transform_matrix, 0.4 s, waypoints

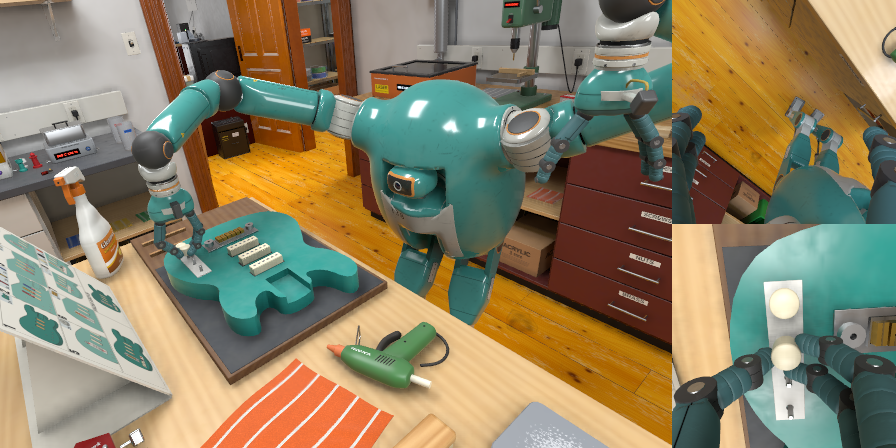R 579 -330 950, -3 -7 -100, -97 24 1, 9, tips 0 -14 145, 12 16 146, -12 6 145. L 287 380 1134, 0 1 -100, 50 -87 0, 126, tips 0 75 145, 12 -74 147, -12 -74 147. Base. Camera 959 438 1397, -67 -57 -48, -60 79 -11
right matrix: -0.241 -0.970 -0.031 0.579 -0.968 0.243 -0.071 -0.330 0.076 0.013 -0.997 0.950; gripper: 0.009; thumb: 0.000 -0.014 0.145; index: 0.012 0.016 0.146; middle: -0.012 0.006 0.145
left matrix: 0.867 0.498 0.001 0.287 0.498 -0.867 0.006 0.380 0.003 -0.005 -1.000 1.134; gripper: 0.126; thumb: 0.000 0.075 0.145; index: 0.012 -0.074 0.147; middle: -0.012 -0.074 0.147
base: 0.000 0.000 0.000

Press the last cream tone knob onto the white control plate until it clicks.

right matrix: -0.240 -0.970 -0.030 0.579 -0.968 0.242 -0.070 -0.330 0.076 0.012 -0.997 0.943; gripper: 0.000; thumb: 0.000 -0.001 0.140; index: 0.012 -0.001 0.139; middle: -0.012 0.003 0.143
left matrix: 0.867 0.498 0.000 0.287 0.498 -0.867 0.006 0.380 0.003 -0.005 -1.000 1.134
